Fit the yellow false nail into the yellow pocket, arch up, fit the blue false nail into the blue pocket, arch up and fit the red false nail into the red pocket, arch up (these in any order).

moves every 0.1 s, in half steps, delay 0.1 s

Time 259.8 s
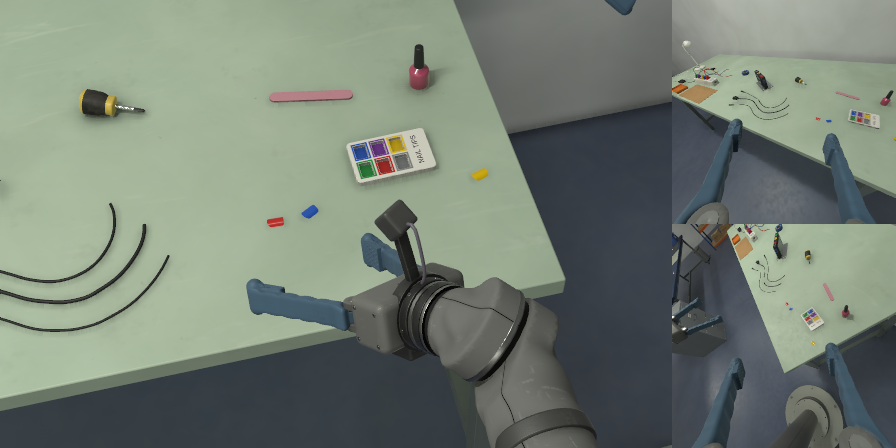C552 R560704487435573481508532595124e644694561 L480724410437549561577529556124e548686292

hold
L499508512498498496500
L498522530496498493500
L495540556494496485500
L496554579492494480500
L494562593490492476500
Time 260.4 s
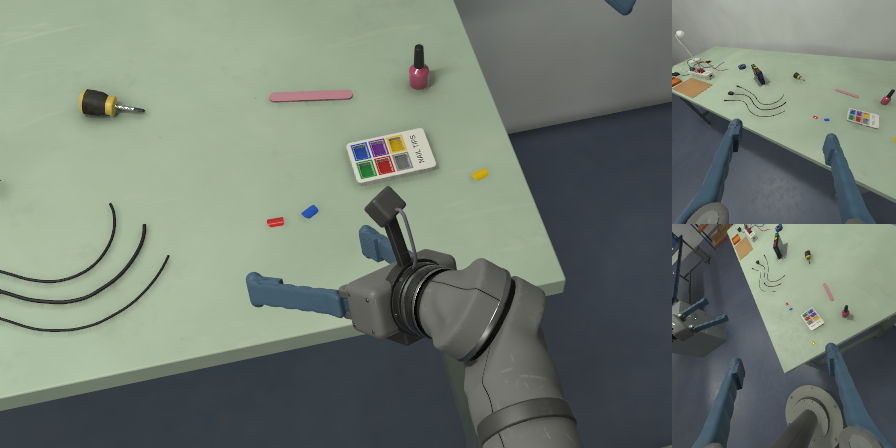C552 R560704487435573481508532595124e644694561 L479730418440555558578525557124e540703300

L496566601490492476500
L496566601490492476500
L498568600490492476500
L497566598489492474500
L497566598489492474500
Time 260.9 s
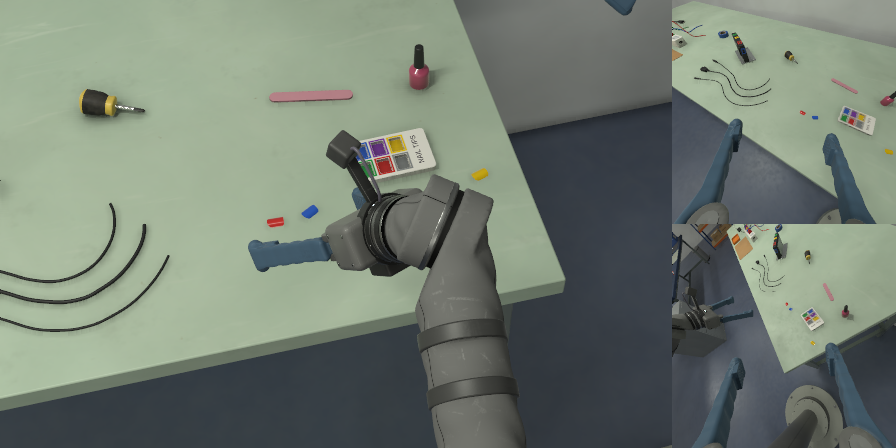C552 R560704487435574481509531595124e644694561 L477746441449570550579513560124e526724329

L497566598490492476500
L497566598490492476500
L497560589491492478500
L497550576493494481500
L498536553495494487500
